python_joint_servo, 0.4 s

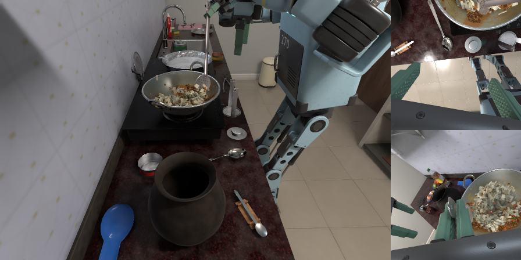R joints 86 30 -54 121 -119 61 -117, 449 25 1287, 51 78 -36, 61 -63 -49, 5. L joints 123 54 -82 113 -66 109 -136, 361 257 1242, 0 1 -100, -35 -93 -1, 108. Torso joints 510. Base. Camera 520 945 1453, -1 -78 -62, -100 2 -1
right.servo_j([1.504, 0.527, -0.939, 2.113, -2.083, 1.056, -2.039])
right.gripper.move(0.005)
left.servo_j([2.139, 0.940, -1.437, 1.980, -1.152, 1.895, -2.381])
left.gripper.move(0.108)
torso.move(0.510)
base.move(0.000, 0.000, 0.000)

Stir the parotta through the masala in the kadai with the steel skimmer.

right.servo_j([1.460, 0.553, -0.963, 2.208, -2.132, 1.010, -2.094])
right.gripper.move(0.000)
left.servo_j([2.139, 0.939, -1.437, 1.979, -1.152, 1.895, -2.381])
